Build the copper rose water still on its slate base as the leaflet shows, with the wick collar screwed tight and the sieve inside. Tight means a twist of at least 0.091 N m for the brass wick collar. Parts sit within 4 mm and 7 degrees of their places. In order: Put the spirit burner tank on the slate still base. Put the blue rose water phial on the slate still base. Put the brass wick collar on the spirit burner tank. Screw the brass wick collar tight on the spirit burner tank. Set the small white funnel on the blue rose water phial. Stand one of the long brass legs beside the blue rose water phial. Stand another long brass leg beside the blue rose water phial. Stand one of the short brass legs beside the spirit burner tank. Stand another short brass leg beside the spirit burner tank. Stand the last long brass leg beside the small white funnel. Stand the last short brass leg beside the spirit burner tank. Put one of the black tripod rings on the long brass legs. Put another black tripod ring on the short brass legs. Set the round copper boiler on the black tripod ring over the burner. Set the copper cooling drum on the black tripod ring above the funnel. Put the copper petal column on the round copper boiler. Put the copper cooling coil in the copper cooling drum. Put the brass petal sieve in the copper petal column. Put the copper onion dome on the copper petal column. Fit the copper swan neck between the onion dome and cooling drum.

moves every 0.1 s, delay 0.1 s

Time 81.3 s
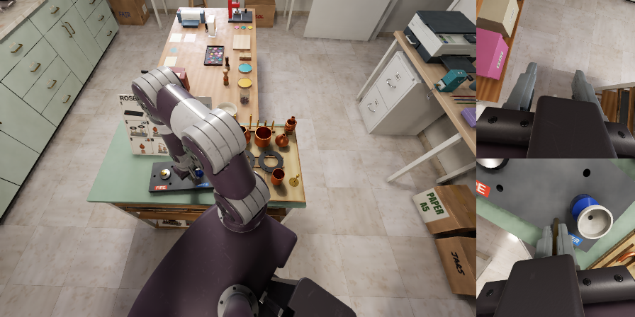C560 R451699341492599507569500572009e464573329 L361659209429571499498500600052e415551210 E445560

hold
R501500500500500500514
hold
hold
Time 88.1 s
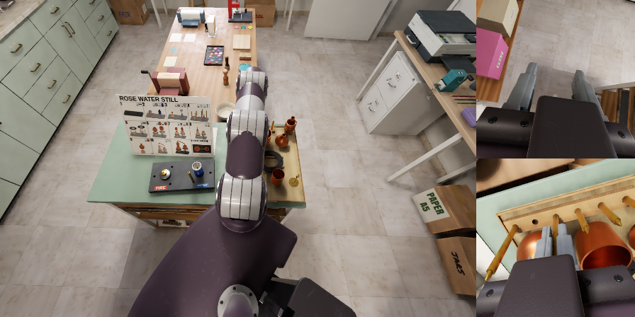C560 R518699420500600500600500490009e513599365 L361659208429571499498500600052e414551209 E445560

hold
R500497498
R500485498
R500471498
R498458496
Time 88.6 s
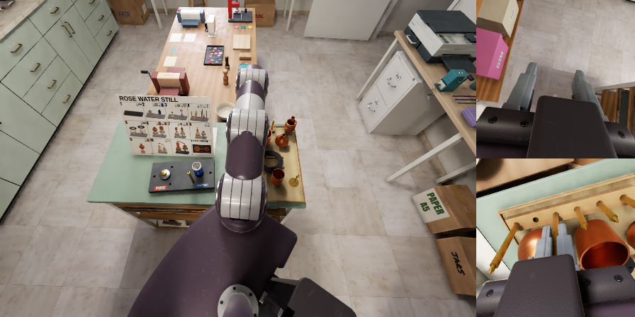C560 R518695420500600500600500490009e513597365 L361659208429571499498500600052e414551209 E445560

R494450493
R486449487500499500500
R477455480
R469465473499498500500
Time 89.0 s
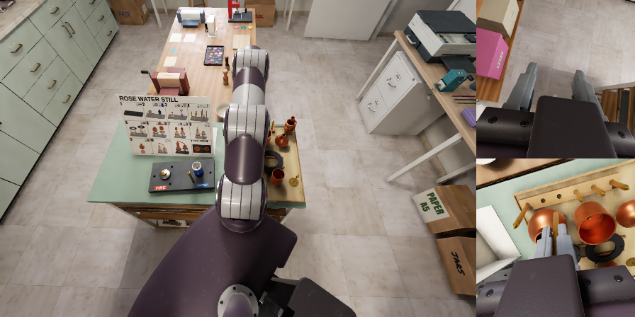C560 R514676417501600501600499491009e511580360 L361659208429571499498500600052e414551209 E445560

R463475468499497500500
R460486465499496501500
R459493464499495501500
R459499464499495500500
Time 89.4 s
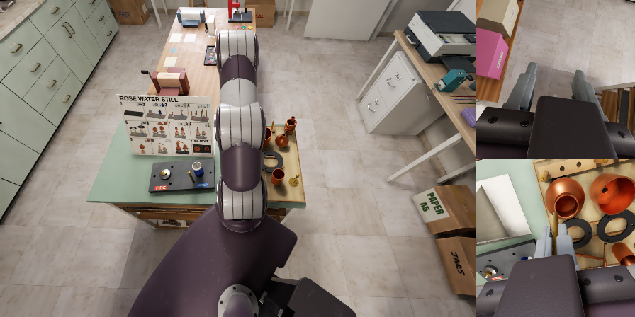C560 R498667403500600501600500496009e503565351 L361659209429571499498500600052e415551209 E445560

R458504464499495500500
R458509464499494501500
R460514465499493501500
R462518467499492501500
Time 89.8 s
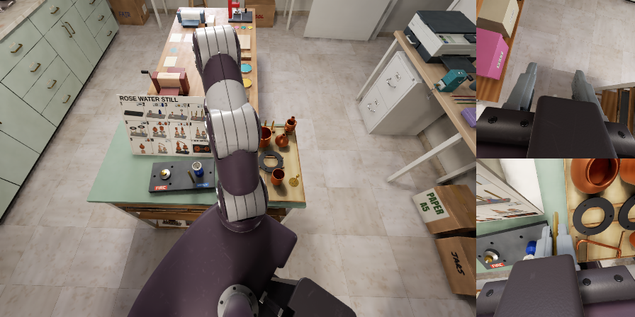C560 R478671387501600501600499506009e490560343 L361659209429571499498500600052e415551209 E445560

R463522468500492501500
R463524468500492501500
R463525468500491501500
R463525469500491501500
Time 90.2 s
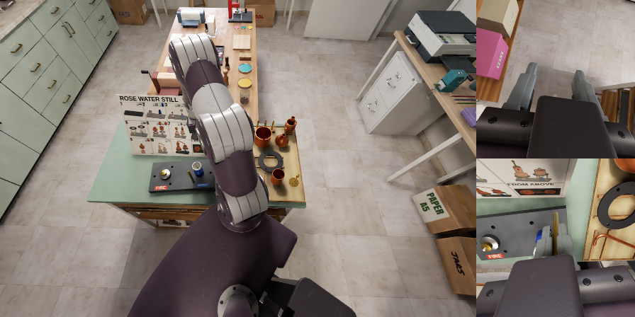C560 R462681373500600501598499519009e478564341 L361659209429571499498500600052e415551209 E445560

R466524470500492501500
R473521477500493501500
R482519483499495501500
R492510492
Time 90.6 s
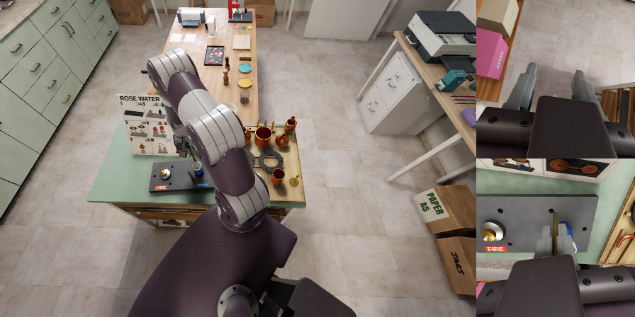C560 R451690364500600501596500528009e470569339 L361659209429571499498500600052e415551209 E445560

Re494502503
hold
R501500499
hold
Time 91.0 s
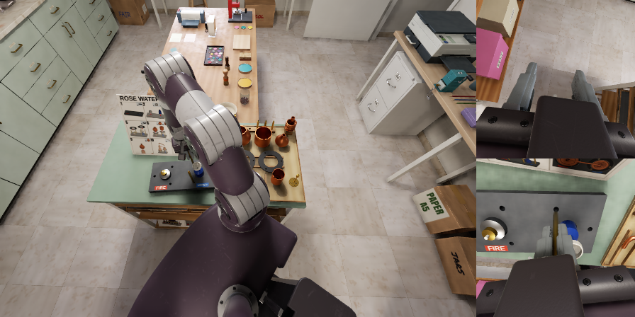C560 R449692362500600500596500529009e467571339 L361659209429571499498500600052e415551209 E445560

R501504501
R502509502500500499500
R502511501
R501510500
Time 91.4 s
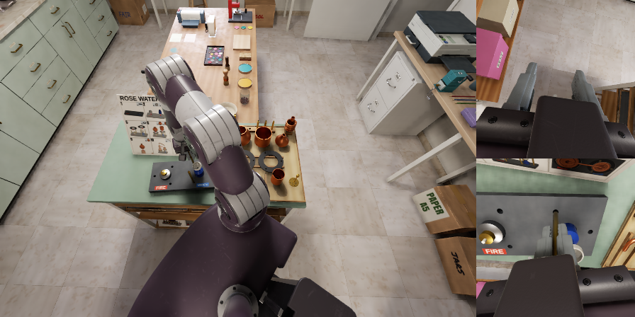C560 R450696363501600499596500529009e467574341 L361659209429571499498500600052e415551209 E445560

R500509500
R501509499
R501505499
hold
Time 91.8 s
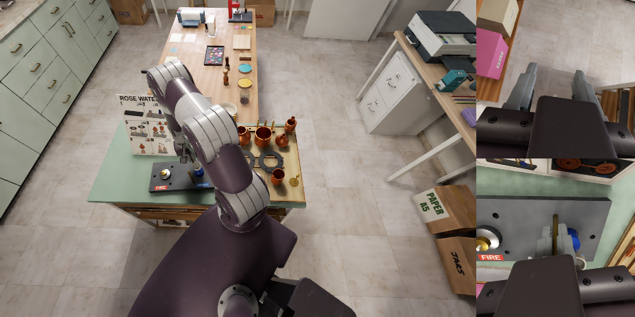C560 R449699363501600500596500529009e466577342 L361659209429571499498500600052e415551209 E445560

hold
R501500499501500500515
R501500499500500500513
hold
hold
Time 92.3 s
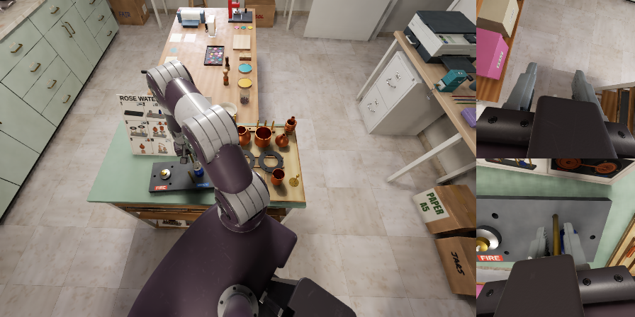C560 R450699363501600500596499528023e466577342 L361659209429571499498500600052e415551209 E445560

hold
hold
hold
hold
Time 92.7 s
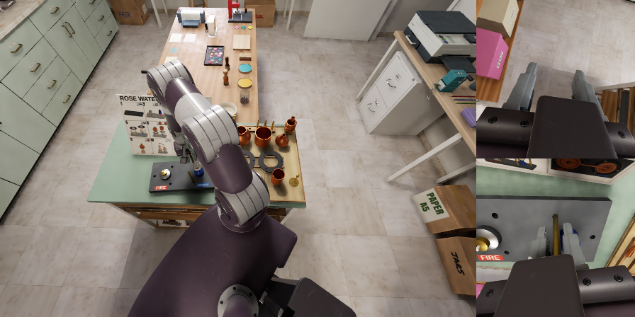C560 R450699363501600500596500529022e466577342 L361659209429571499498500600052e415551209 E445560

R501500501
hold
hold
hold
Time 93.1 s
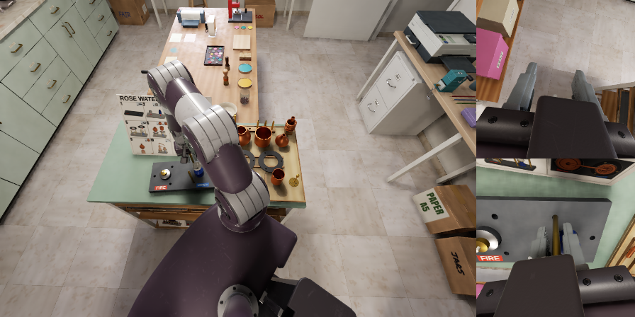C560 R450700363501600500596500529022e466578342 L361659209429571499498500600052e415551209 E445560

R501487499
R501473499
R501460499
R504454501500501500500
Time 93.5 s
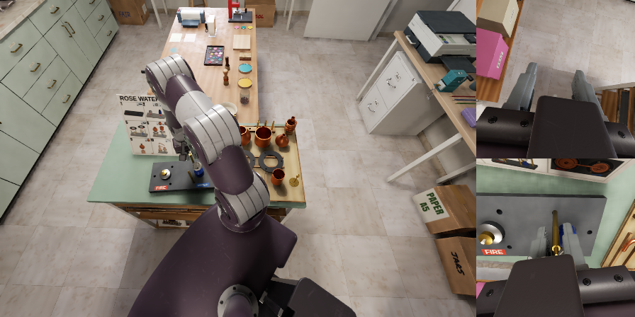C560 R450692363500600500596500529022e467573340 L361659209429571499498500600052e415551209 E445560

R517464510500504500500
R532480520500508500500
R541493526500510500500
R544500528500510500500
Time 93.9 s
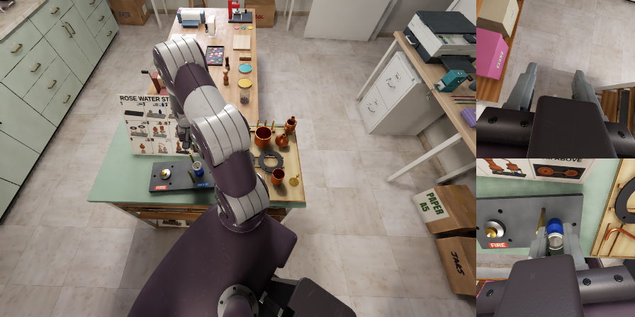C560 R459679370500600501598500521022e476562338 L361659209429571499498500600052e415551210 E445560

R546504528500511499500
R546504527500511499504
R546504526501510499500
R546504527501509499500
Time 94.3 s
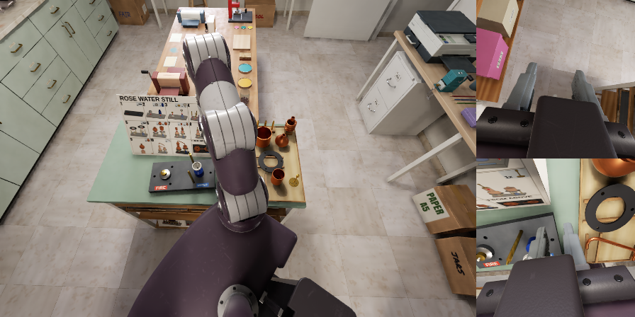C560 R478681381500600500600500505026e487564345 L361659209429571499498500600052e415551209 E445560

R546504528501509500500
R546504528501509500500
R546504527501508499500
R545503527501507499500
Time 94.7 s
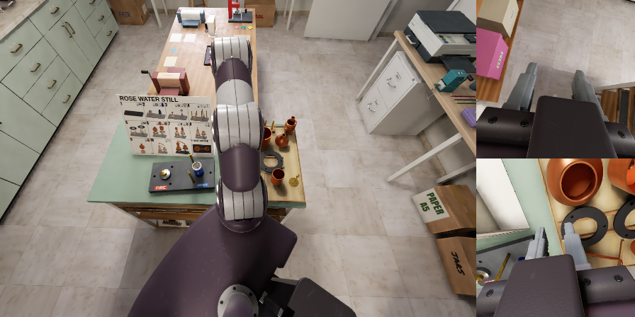C560 R499683395499600500600501491026e502570353 L361659209429571499498500600052e414551209 E445560

R545504527501507499500
R545504528501506499500
R546504528501505499500
R546504527501505499500
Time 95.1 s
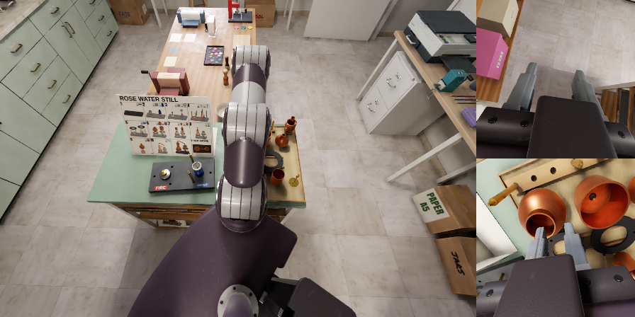C560 R516685406500600500599500483026e511576357 L361659209429571499498500600052e414551209 E445560

R544504526501504499500
R542503525501503500500
R534502520501503500500
R523502513
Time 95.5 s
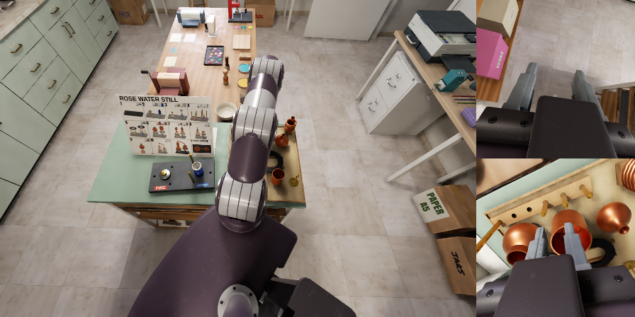C560 R534687417499600500597501477026e521587361 L361659209429571499498500600052e414551209 E445560

R512501506
hold
hold
hold
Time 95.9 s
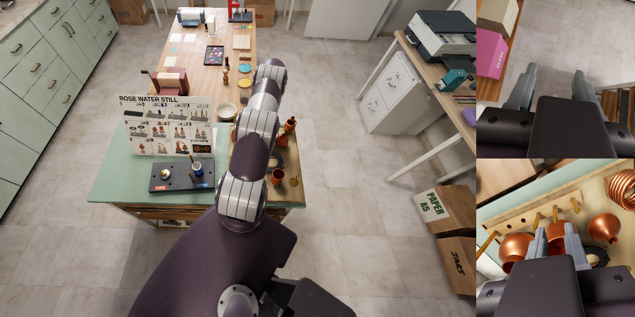C560 R538687420500600501597500476026e525592362 L361659208429571499498500600052e414551209 E445560

hold
hold
R500511500
R500524500
R499533499500501499500
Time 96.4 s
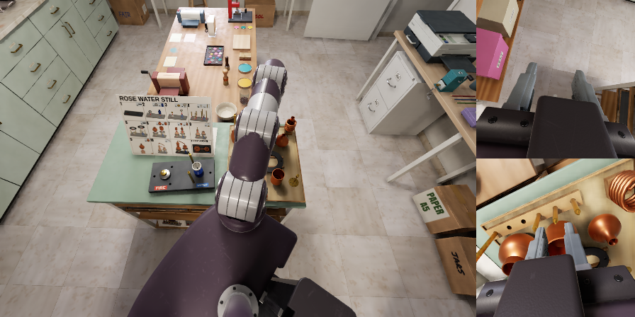C560 R538691420500600501597500476026e525597363 L361659209429571499498500600052e414551209 E445560

R499534499 L500500499
R500527500500500500500
R500518499
R500509499
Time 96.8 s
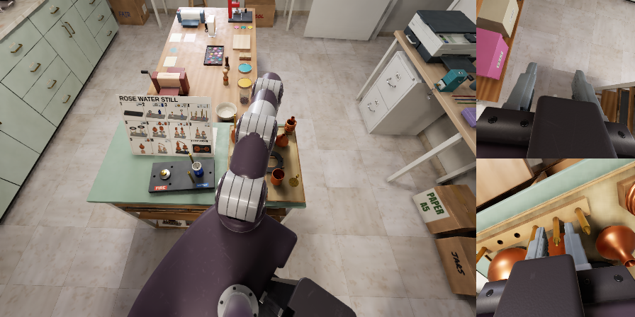C560 R538703420501600500597499475026e525606364 L361659208429571499498500600052e414551209 E445560

hold
hold
R500499499500500500474
hold
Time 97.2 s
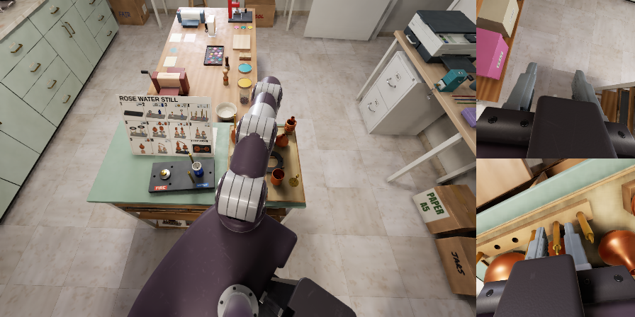C560 R538706420501600500597500475026e525609365 L361659208429571499498500600052e414551209 E445560

hold
hold
hold
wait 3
R500498498
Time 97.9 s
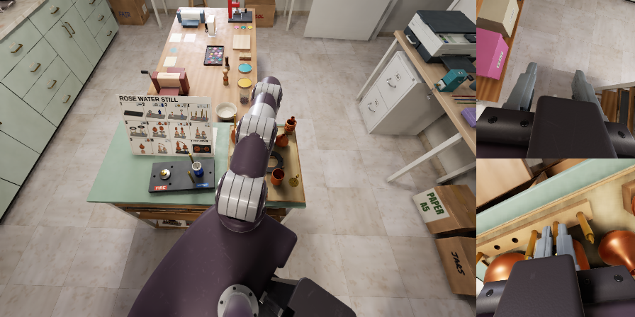C560 R538706420501600500597500475009e525609365 L361659208429571499498500600052e414551209 E445560

hold
R500498499
hold
hold
R500486499
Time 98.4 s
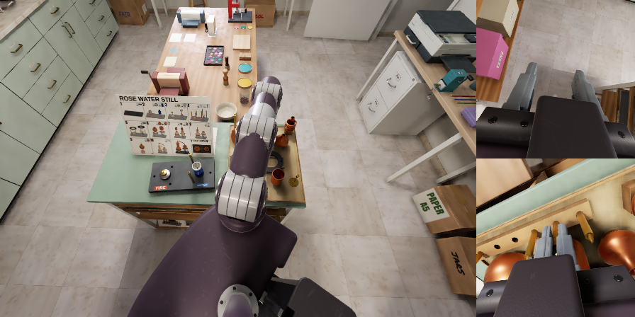C560 R538706420501600500597500475009e525609364 L361659208429571499498500600052e414551209 E445560

R499471498
R497458497
R494452494500499500500
R483454486500497500500
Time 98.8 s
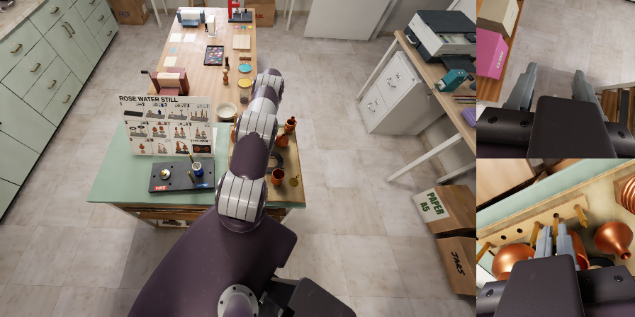C560 R538696420501600501597500475009e524599363 L361659208429571499498500600052e414551209 E445560

R472463478499495500500
R464471473499493500500
R460476470499492500500
R458480469499491501500
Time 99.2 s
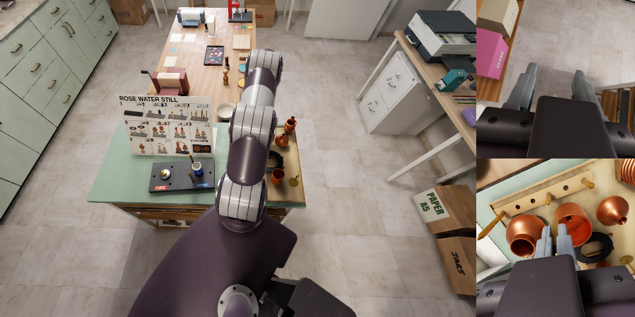C560 R527680412501600502598499482009e518578358 L361659208429571499498500600052e414551209 E445560

R458483468499490501500
R458487468499490500500
R456489468499489500500
R456491468498488501500
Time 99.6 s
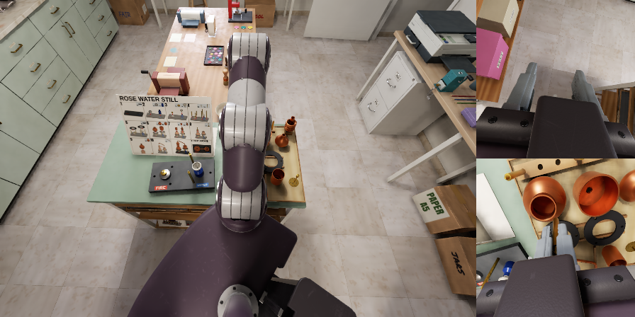C560 R509673399501600502600499496009e507565350 L361659209429571499498500600052e414551209 E445560

R456492467499487501500
R457493467499487501500
R457493468499486501500
R457493468499485500500
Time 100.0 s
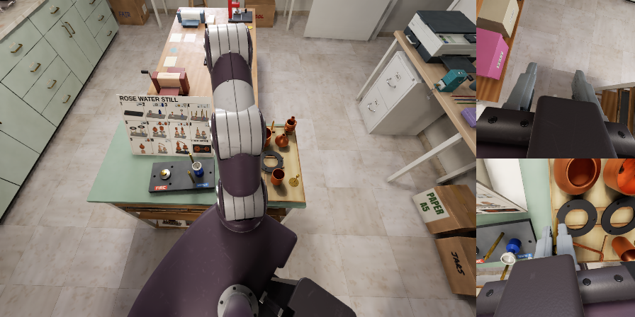C560 R491670386501600501599499515009e497558342 L361659209429571499498500600052e415551209 E445560

R457493468499485500500
R457493468499484501500
R457494468499483501500
R457497468499483501500
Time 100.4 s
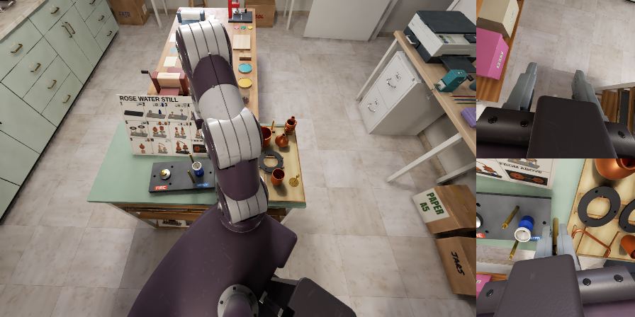C560 R472667373501600501593498537009e487553334 L361659209429571499498500600052e415551209 E445560

R457501468499483501500
R458509469499483501500
R459517470499483501500
R462525473500485501500
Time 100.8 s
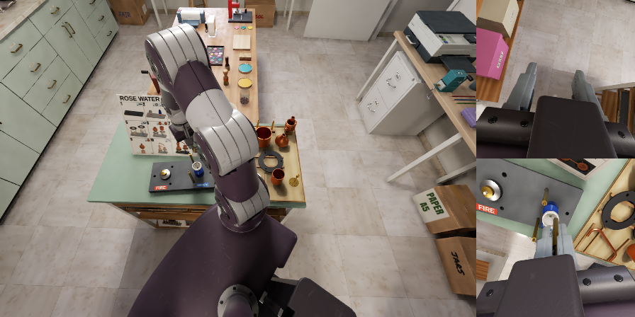C560 R453668359501600501581498559009e477553328 L361659209429571499498500600052e415551210 E445560

R466531475500486501500
R468534476499487501500
R469536476499488501500
R469536477500489501500
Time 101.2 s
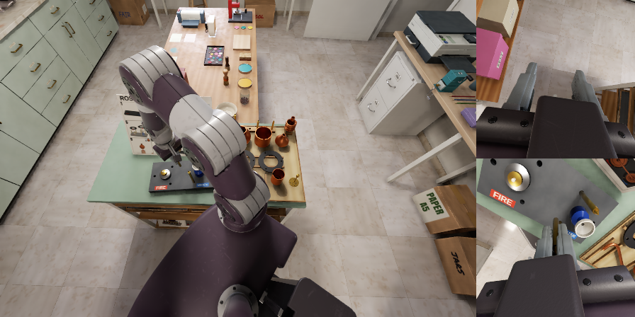C560 R438681348502600500566499575009e463562326 L361659209429571499498500600052e415551209 E445560

R471536478500489501500
R478530483500491502500
R486523489500495502500
R494513494500498501500
